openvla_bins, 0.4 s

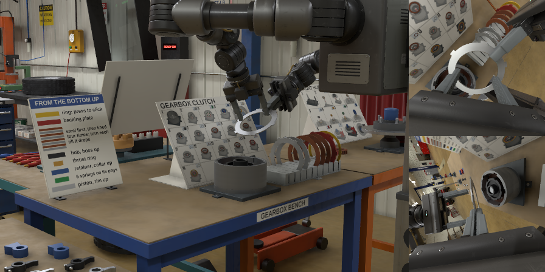R 200 -81 1828, -62 59 -52, 36 80 48, 2. L 151 -69 1782, 36 80 48, 91 -19 -36, 74. Camera 1268, 0 -99 -16

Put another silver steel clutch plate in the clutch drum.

128 128 128 128 128 128 0 133 139 135 128 128 128 171
